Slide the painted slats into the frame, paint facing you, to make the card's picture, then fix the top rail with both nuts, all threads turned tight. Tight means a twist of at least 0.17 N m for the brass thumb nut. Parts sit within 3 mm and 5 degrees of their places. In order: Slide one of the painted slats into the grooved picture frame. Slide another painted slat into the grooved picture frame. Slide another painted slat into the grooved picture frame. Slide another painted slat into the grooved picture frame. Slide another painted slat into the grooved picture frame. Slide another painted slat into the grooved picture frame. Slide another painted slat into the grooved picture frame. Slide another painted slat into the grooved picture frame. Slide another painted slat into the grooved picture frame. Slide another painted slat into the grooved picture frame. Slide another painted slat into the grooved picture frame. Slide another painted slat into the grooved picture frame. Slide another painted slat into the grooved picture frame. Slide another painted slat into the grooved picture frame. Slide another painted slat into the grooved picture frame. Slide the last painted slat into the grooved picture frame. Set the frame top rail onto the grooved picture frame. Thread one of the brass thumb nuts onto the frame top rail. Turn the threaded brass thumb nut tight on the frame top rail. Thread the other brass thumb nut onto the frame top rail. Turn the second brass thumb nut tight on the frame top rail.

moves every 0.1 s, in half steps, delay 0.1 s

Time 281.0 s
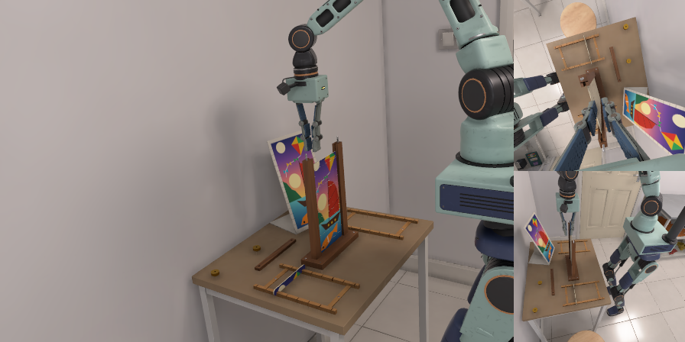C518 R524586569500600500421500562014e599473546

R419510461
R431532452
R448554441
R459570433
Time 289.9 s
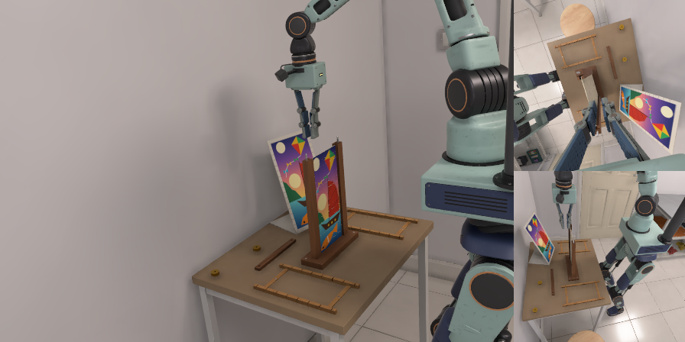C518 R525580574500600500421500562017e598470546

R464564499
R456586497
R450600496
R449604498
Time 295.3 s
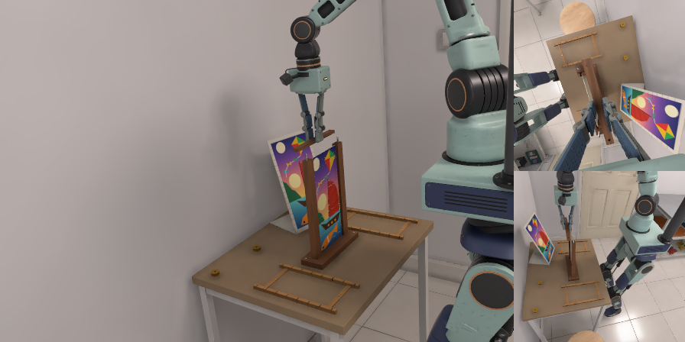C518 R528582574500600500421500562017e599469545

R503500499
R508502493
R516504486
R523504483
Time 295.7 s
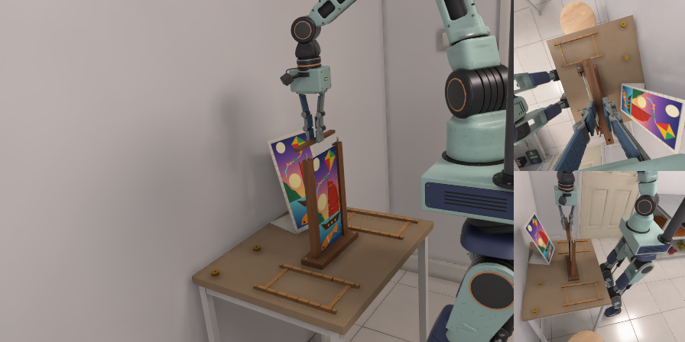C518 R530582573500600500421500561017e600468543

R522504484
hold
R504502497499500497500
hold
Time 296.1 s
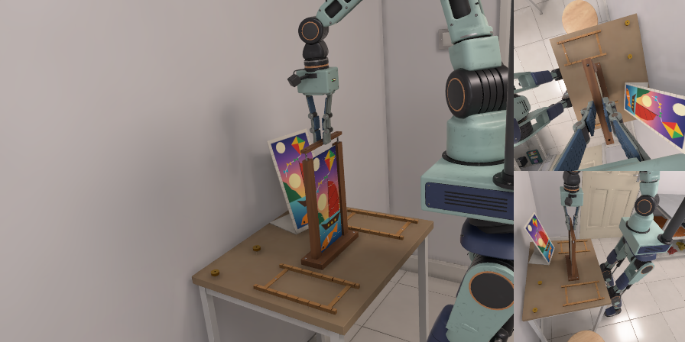C518 R533583570500600500421500561017e602467540

hold
R500504500
R500510500499500502500
R500514500
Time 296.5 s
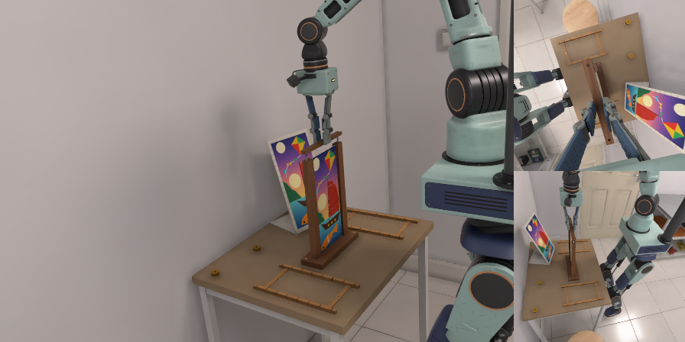C518 R533583570501600500421501561017e601467541

R500514500
R500516500
R500518500
R498512499
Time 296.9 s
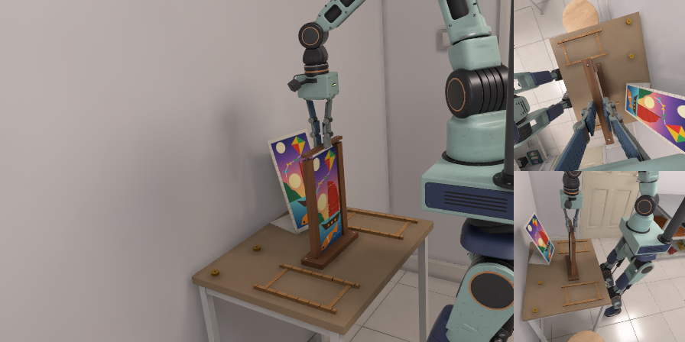C518 R533586570500600499421501561017e601468542

hold
hold
hold
R502502501500500500522
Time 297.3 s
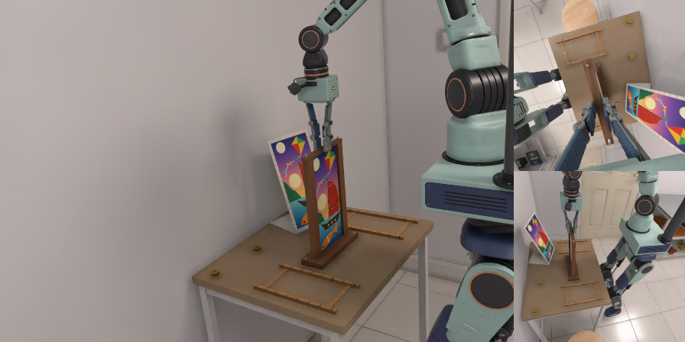C518 R533588570500600499421500561017e600468543

hold
hold
hold
hold
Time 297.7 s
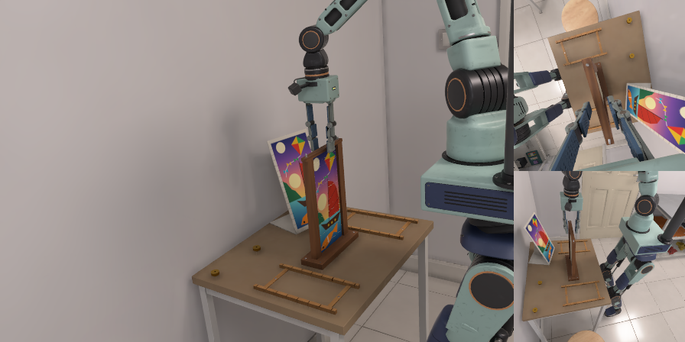C518 R533588570500600500421500561039e600468543

hold
R498496499
R497474501
R492454502
R473454504
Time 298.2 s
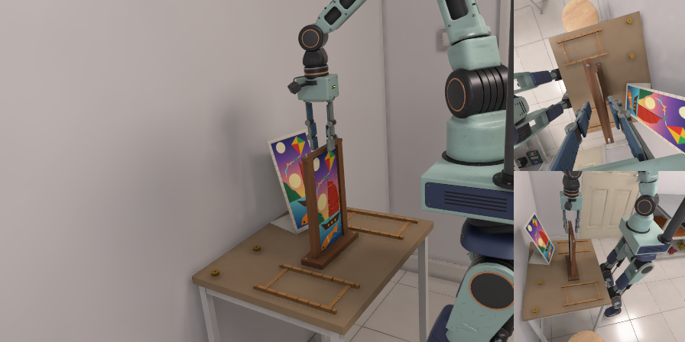C518 R533586570500600499421500561039e601468542

R450470509
R425494517
R409516522
R402536523
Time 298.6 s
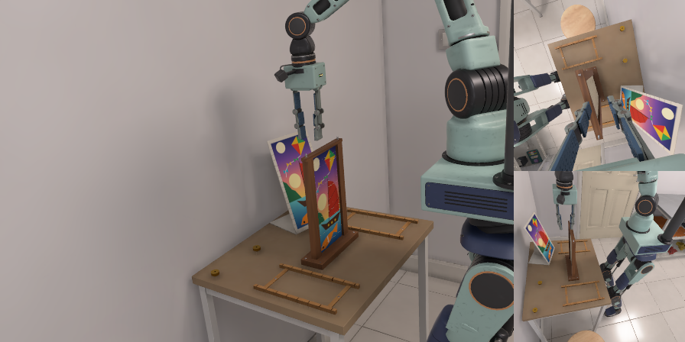C518 R520580573500600499421501561039e593473550

R406552520
R414564518
R420574519e430568547
R427584518
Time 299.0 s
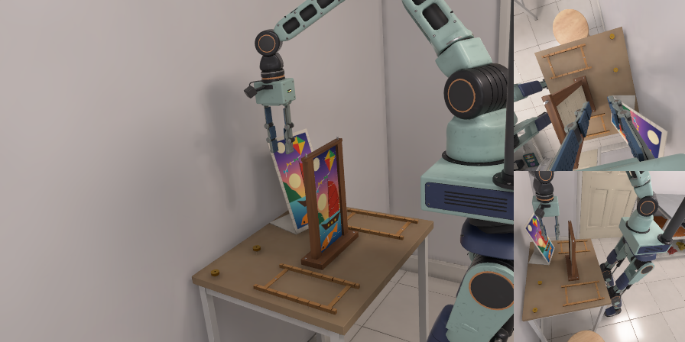C518 R503590577501600499421502561039e580483560

R437588516
R443594513
R451598510
R459602510
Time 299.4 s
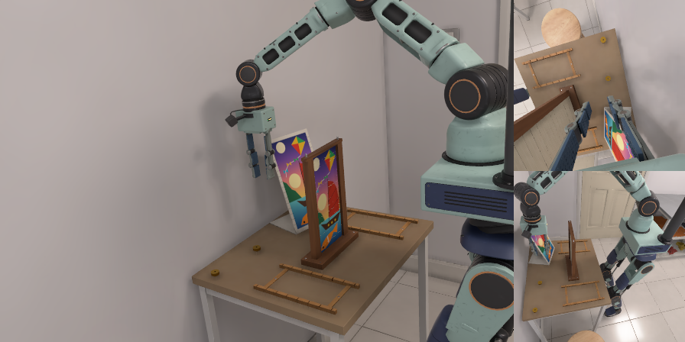C518 R489609580501600499421502561039e565499567

R466604509
R471604507
R477608506
R485608503
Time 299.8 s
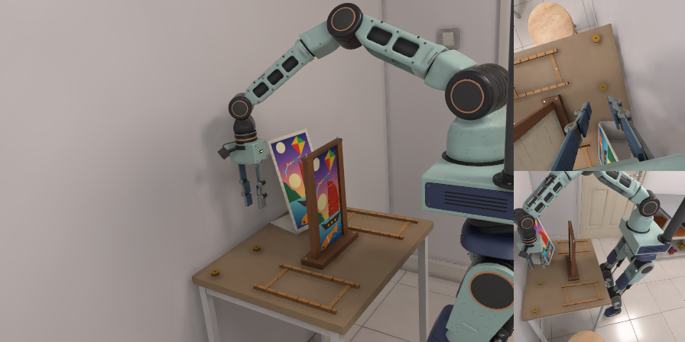C518 R481631582501600499421502561039e554515569

R491606504e476572507
R494586503e484558505
R497564501e487544502
R498534499e495522502
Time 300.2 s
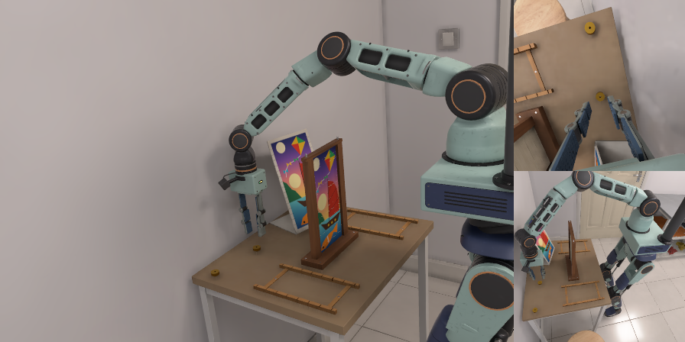C518 R479653583501600499421501561039e548531570

R500512500
hold
hold
R498516499
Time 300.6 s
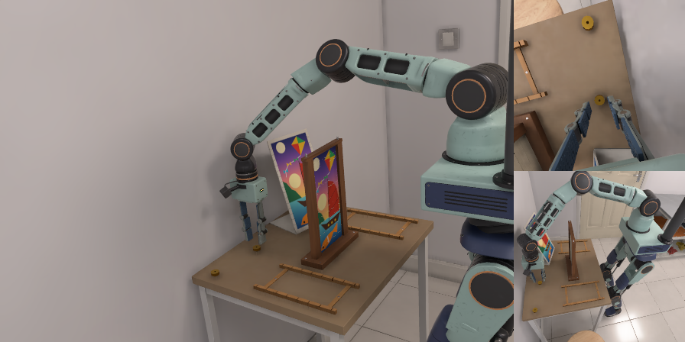C518 R479657583500600499421501561039e547534571

R498534499
R500540500
R500530500
R500516500
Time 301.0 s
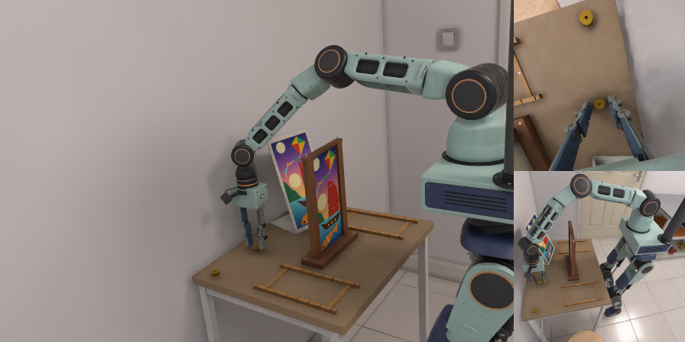C518 R478663583500600499421501561039e546538570

R499506502
hold
R500500500500500500461
hold
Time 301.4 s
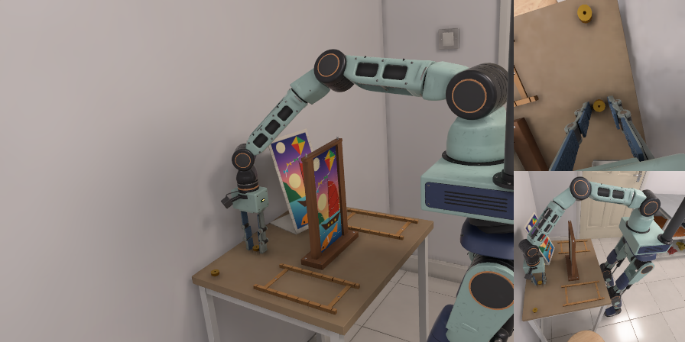C518 R478665583500600500421500561039e546540570

hold
hold
hold
hold
